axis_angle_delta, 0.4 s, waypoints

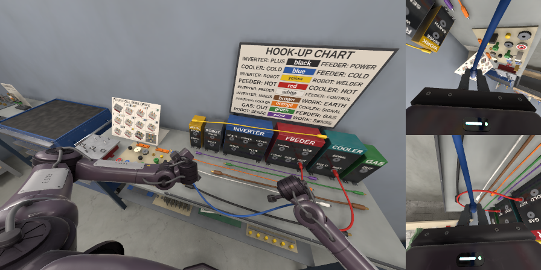R 492 -297 1032, 30 -58 -76, 92 39 6, 16. L 497 290 1107, 61 63 -48, -79 50 -36, 16. Base. Camera 135 27 1609, 71 24 -66, 32 -95 0

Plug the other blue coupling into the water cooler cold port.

right position: 4.8 1.7 8.9; rotation: -0.02 0.01 1.00 18.7; gripper: 0.0
left position: 4.3 -8.4 3.8; rotation: 0.07 0.62 -0.78 18.0; gripper: 0.0
base: 0.0 0.0 0.0
